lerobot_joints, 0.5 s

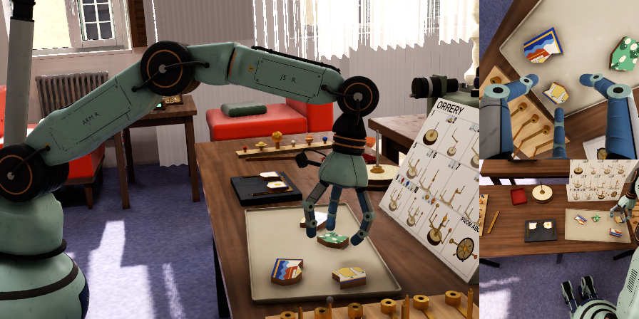R joints 29 43 54 -2 84 -36, 500 -311 848, -23 -2 -97, 97 13 -23, 74, tips 0 -45 147, 39 22 147, -39 23 147. Torso joints 119. Base. Camera 81 -1173 1243, 27 93 -25, 95 -29 -6
{"j1.pos": 29.0, "j2.pos": 42.7, "j3.pos": 53.5, "j4.pos": -1.6, "j5.pos": 84.0, "j6.pos": -36.4, "grip.pos": 52, "thumb_x.pos": 0.0, "thumb_y.pos": -45.3, "thumb_z.pos": 147.0, "index_x.pos": 39.2, "index_y.pos": 22.4, "index_z.pos": 146.6, "middle_x.pos": -38.9, "middle_y.pos": 22.7, "middle_z.pos": 146.6, "t1.pos": 118.7, "forward.pos": 0.0, "left.pos": 0.0, "turn_left.pos": 0.0}

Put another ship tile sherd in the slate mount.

{"j1.pos": 32.3, "j2.pos": 49.8, "j3.pos": 45.8, "j4.pos": -2.7, "j5.pos": 84.9, "j6.pos": -40.8, "grip.pos": 52, "thumb_x.pos": 0.0, "thumb_y.pos": -45.1, "thumb_z.pos": 147.0, "index_x.pos": 39.3, "index_y.pos": 22.4, "index_z.pos": 146.5, "middle_x.pos": -38.9, "middle_y.pos": 22.8, "middle_z.pos": 146.5, "t1.pos": 118.7, "forward.pos": 0.0, "left.pos": 0.0, "turn_left.pos": 0.0}
